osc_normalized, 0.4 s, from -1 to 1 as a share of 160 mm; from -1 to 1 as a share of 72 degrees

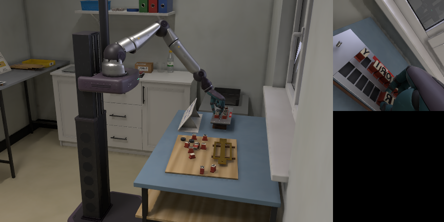R 594 214 77, 2 -23 -97, 100 2 1, 6, tips 15 32 124, 15 62 125, 6 45 63, -10 43 56, -22 42 51. Base. Camera 750 -1660 750, -22 91 -34, 97 24 1

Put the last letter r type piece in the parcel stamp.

[0.000, -0.006, 0.073, 0.000, 0.001, -0.004, 0.66, -0.008, -0.135, 0.026, -0.015, 0.132, 0.026, 0.000, -0.007, 0.009, 0.000, -0.007, 0.013, 0.002, -0.006, 0.009, 0.000, 0.000, 0.000]
